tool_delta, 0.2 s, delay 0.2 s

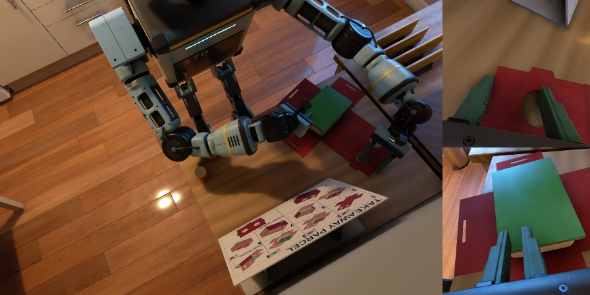R 181 953 518, 56 62 55, 69 1 -72, 14. L 381 1023 355, -52 68 -51, -70 0 72, 54. Base. Camera 1038, -10 91 39, 99 11 0

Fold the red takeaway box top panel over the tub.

R493496517501500499500 L499504501499499500501 B500500500
